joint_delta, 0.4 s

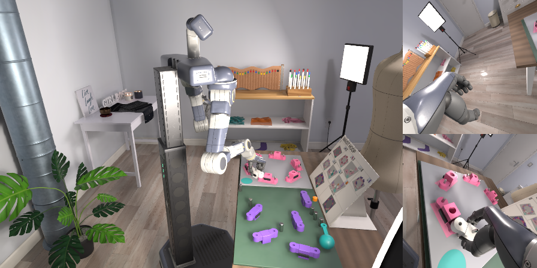R joints -54 -28 17 104 -11 -44 31, 326 -108 46, 1 0 -100, 97 26 1, 30, tips 15 23 124, 25 68 125, 8 68 125, -10 43 56, -22 41 51. L joints 33 13 39 109 26 -103 -59, 302 471 212, 0 0 -100, -100 -8 0, 49, tips 15 -15 124, 21 -79 125, 4 -79 125, -12 -79 122, -28 -81 109. Torso joints 693. Base. Camera -400 -1278 849, 31 87 -38, 94 -35 -4

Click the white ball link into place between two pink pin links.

R503508496465493523505485t506547478i496475491m497477489r500500499l500500500 L499502499499498499501501t500501500i500500500m500500500r500500500l500500500 T499 B500500500
